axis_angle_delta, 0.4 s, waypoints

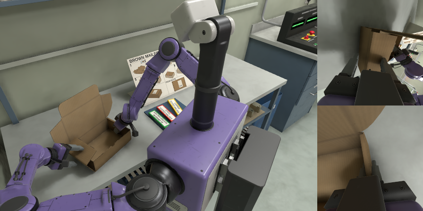R 548 -123 25, 53 -2 -85, -3 -100 0, 13. L 544 140 79, -3 -73 -68, -3 -68 73, 66. Base. Camera -123 469 856, 45 -65 -61, -83 -56 -1

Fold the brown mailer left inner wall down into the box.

right position: 0.2 0.0 -0.7; rotation: 0.11 -0.93 -0.35 1.4; gripper: 0.0
left position: 0.0 -2.3 -0.1; rotation: 1.00 -0.04 0.00 14.6; gripper: 6.0
